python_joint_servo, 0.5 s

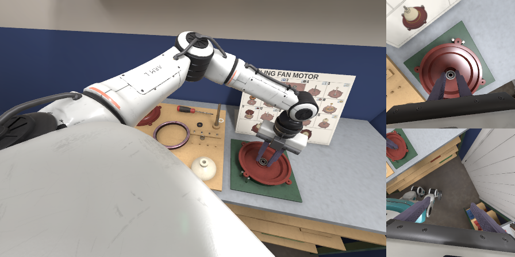R joints 18 132 13 105 -40 107 -159, 272 -379 430, 0 0 -100, 0 -100 0, 128. L joints 96 19 -114 78 101 -70 69, 524 106 45, 0 0 -100, 23 -97 0, 31. Torso joints 356. Base. Head 49 46. Camera 122 61 527, 45 53 -72, 76 -65 0
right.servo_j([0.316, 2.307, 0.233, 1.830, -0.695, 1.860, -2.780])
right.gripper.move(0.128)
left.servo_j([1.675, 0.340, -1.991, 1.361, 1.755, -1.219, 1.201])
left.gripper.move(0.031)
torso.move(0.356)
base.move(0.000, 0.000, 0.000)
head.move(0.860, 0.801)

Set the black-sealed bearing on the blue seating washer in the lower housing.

left.servo_j([1.675, 0.345, -1.987, 1.367, 1.752, -1.221, 1.204])
left.gripper.move(0.000)
head.move(0.858, 0.801)
